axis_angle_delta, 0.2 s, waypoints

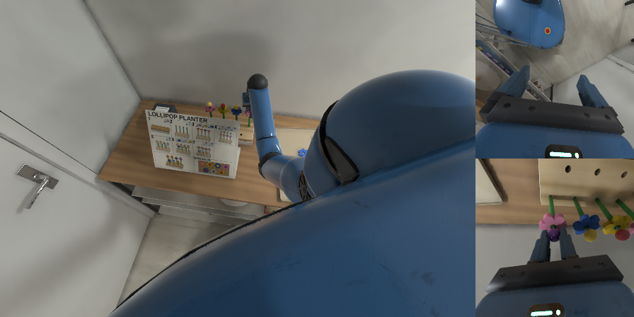R 601 -479 190, 34 -18 -92, 48 88 1, 23. L 137 215 113, 0 0 -100, 0 100 0, 94. Base. Camera 83 -37 864, 41 -29 -87, -58 -82 0

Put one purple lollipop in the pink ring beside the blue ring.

right position: 0.0 0.0 -0.2; rotation: 0.57 0.82 0.00 0.5; gripper: 4.0
left position: 0.1 -0.1 0.0
base: 0.0 0.0 0.0
